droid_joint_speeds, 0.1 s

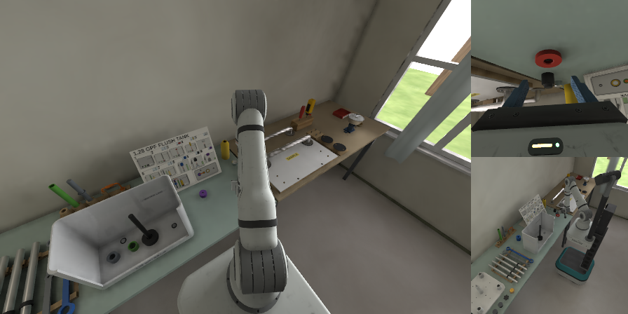R joints 29 53 137 0 -55 0, 473 -227 67, 62 -34 -71, 48 87 0, 80. Torso joints 534. Base. Head -32 45. Camera -7 107 848, 60 -37 -71, -53 -85 0

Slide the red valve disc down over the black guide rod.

[-0.02, 0.22, -0.17, 0.02, -0.04, 0.01, 0.28, -0.001, 0.000, 0.000, 0.00, 0.00, 0.00]
